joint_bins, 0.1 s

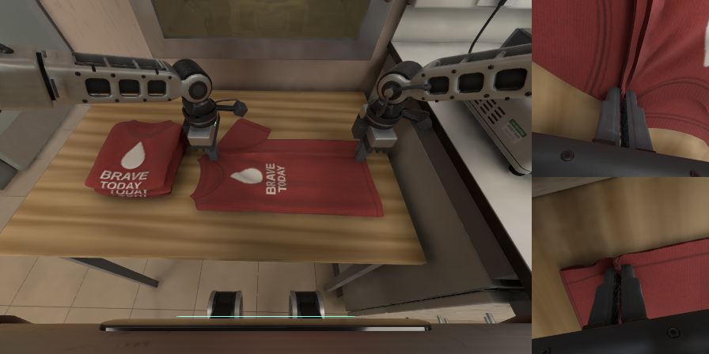R joints 97 41 -126 88 -83 58 -46, 479 -246 755, 1 0 -100, -100 1 -1, 5. L joints 86 29 -109 84 89 -68 -35, 483 137 755, 0 -1 -100, -100 2 0, 4. Torso joints 340. Base. Head 0 56. Camera 110 0 1201, 56 0 -83, 0 -100 0

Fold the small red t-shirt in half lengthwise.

128 128 128 129 128 128 128 16 128 129 128 129 127 128 128 21 128 128 128 128 128 128
